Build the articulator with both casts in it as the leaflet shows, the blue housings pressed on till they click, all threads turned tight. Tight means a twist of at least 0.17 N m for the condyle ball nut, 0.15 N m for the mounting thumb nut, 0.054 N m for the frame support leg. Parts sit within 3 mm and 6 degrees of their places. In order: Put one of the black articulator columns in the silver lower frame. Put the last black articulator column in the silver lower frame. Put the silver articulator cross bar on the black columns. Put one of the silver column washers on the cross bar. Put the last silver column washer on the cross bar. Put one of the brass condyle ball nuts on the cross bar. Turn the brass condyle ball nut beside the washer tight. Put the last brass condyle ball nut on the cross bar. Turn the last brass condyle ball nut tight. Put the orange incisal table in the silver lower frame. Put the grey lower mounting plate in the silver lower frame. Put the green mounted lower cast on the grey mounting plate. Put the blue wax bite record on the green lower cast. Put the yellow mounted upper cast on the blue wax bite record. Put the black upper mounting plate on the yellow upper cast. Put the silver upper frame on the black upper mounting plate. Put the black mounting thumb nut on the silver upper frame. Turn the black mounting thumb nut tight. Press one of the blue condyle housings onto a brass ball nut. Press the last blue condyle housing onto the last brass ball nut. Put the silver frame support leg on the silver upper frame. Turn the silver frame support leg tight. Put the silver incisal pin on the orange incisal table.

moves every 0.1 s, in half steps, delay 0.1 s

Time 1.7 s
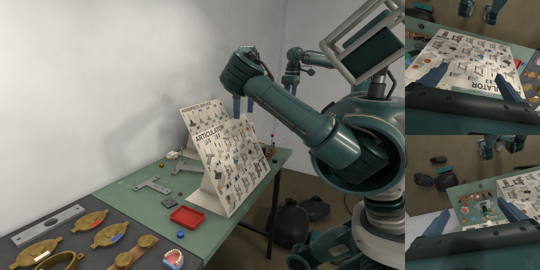C519 R606549522499600500443500418110e680509516 L541549462500600501443500418110e524507390

hold
R500496500 L500496500
R500484500e500484500 L500484500e500484500
R500470500e500468500 L500470500e500468500
R500458500e500460500 L500458500e500460500
R500450500e499456498 L500450500e503458500
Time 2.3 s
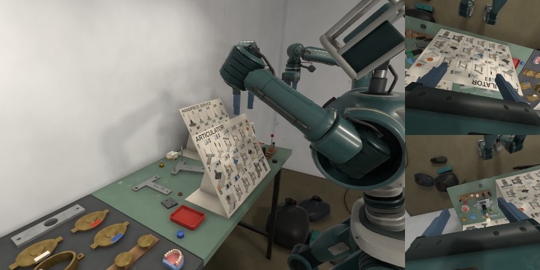C519 R606544522499600501443500418110e680505516 L541544462500600501443500418110e525504390

R500454500e499456498 L500454500e503458500
R500462500e500460500 L500462500e500460500
R500460500e500460500 L500460500e500460500
R500460500e500460500 L500460500e500460500
R500460500e500460500 L500460500e500460500
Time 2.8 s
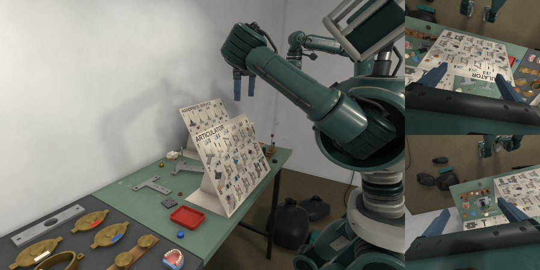C519 R606532522499600500443500418110e680494515 L541531462500600501443500418110e525492390

R500460500e500460500 L500460500e500460500
R500460500e500460500 L500462500e500462500
R500462500e500462500 L500462500e500462500
R500470500e501466502 L500468500e497464500
R500482500e501474504 L500482500e497472500
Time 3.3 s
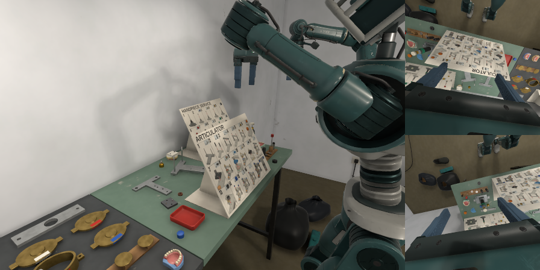C519 R606521522499600501443500418110e680483515 L541521462500600501443500418110e525481390

hold
L500500500
hold
hold
hold
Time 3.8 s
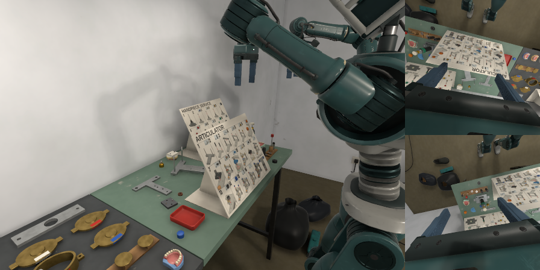C519 R606519522499600500443500418110e680479516 L541519462500600501443500418110e524478389

B503501500
B511506500
B524514500
B536521500
B545526500
B549528500
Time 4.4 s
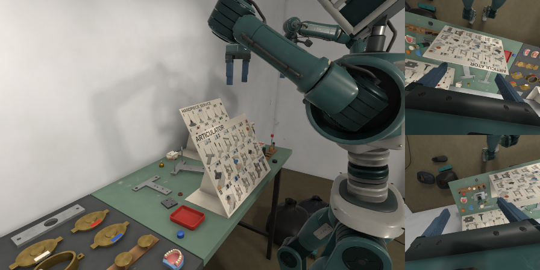C519 R596519523499600501443500418110e670479517 L531519463499600501443500418110e514477391

B548527499
B544525499
B536520500
B525514500
B512507500
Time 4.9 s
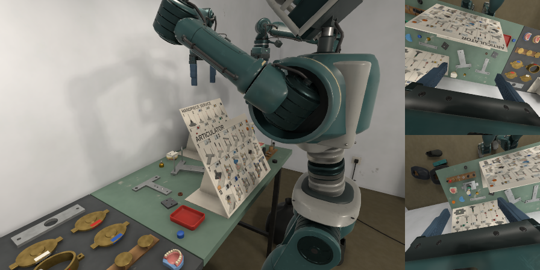C519 R565519526500600500443500418110e638479520 L499520466500600501442501418110e482478394

hold
hold
hold
hold
hold
